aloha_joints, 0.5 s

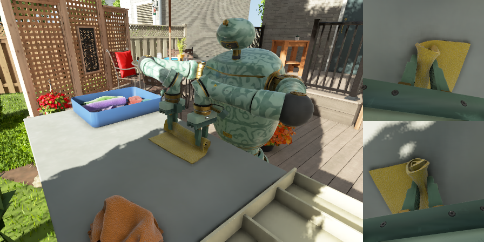R joints 119 26 -97 114 -114 102 139, 472 -70 843, 1 -1 -100, -100 -9 -1, 15. L joints 112 35 -89 118 131 -112 31, 469 113 845, 0 0 -100, 100 3 0, 23. Torso joints 150. Base. Camera 975 620 1232, -58 -72 -39, -78 62 1
[1.954, 0.604, -1.545, 2.055, 2.284, -1.956, 0.548, 0.21, 2.081, 0.457, -1.693, 1.982, -1.995, 1.779, 2.433, 0.13, 0.150, 0.000, 0.000, 0.000]

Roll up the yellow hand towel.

[1.980, 0.544, -1.591, 1.799, 2.620, -2.051, 0.415, 0.12, 2.060, 0.402, -1.698, 1.714, -1.767, 1.919, 2.142, 0.08, 0.150, 0.000, 0.000, 0.000]
